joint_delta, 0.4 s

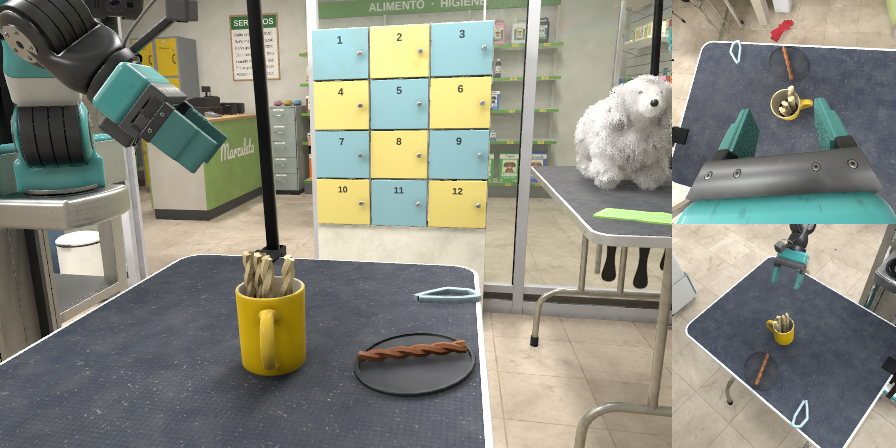R joints 57 24 113 -49 17 133, 631 -359 260, 72 22 -66, 29 -96 -1, 69. Torso joints 642. Camera 897 -882 308, -22 95 -23, 97 22 -2

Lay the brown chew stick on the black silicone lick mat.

R501490494502514513500
